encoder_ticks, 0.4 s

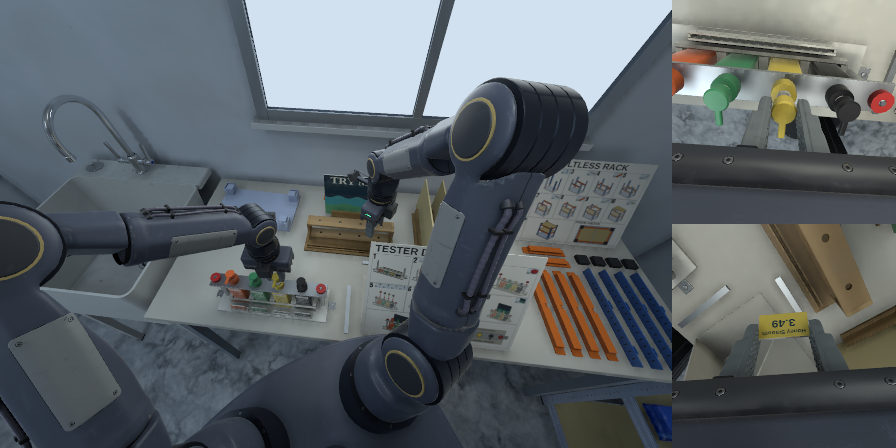R joints -10 20 -29 111 -13 47 -38, 400 -323 208, -1 0 -100, 49 -87 -1, 47. L joints -15 47 26 105 -45 54 39, 390 -19 172, 0 0 -100, -51 -86 0, 23. Torso joints 592. Base. Head -25 52. Camera 41 -33 798, 56 -26 -79, -42 -91 0
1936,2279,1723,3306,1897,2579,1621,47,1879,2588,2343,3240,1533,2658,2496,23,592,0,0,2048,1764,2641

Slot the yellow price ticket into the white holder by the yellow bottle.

1936,2280,1723,3304,1898,2579,1620,42,1877,2610,2327,3242,1516,2634,2504,15,592,0,0,2048,1766,2640
